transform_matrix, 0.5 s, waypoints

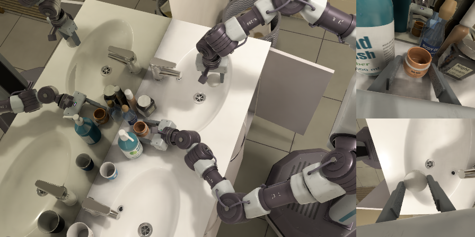R 576 -22 983, -1 -1 -100, 96 28 -1, 53. L 774 241 872, 93 5 -37, 6 -100 0, 67. Camera 236 623 2223, 28 -32 -90, -89 -45 -12
right matrix: -0.280 0.960 -0.011 0.576 0.960 0.280 -0.009 -0.022 -0.006 -0.013 -1.000 0.983; gripper: 0.053
left matrix: 0.373 0.059 0.926 0.774 0.026 -0.998 0.053 0.241 0.928 0.005 -0.374 0.872; gripper: 0.067

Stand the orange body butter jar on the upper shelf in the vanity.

right gripper: 0.039
left matrix: 0.371 0.052 0.927 0.776 0.019 -0.999 0.048 0.241 0.928 0.000 -0.371 0.872
